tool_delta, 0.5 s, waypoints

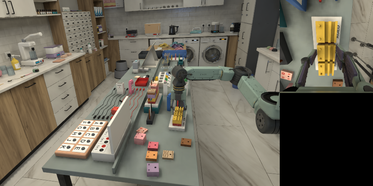R 196 566 1001, 0 100 0, 96 0 -27, 56. Base. Camera 631, -2 39 92, 100 6 0

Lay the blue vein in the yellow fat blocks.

R583507464500500498500 B500500500
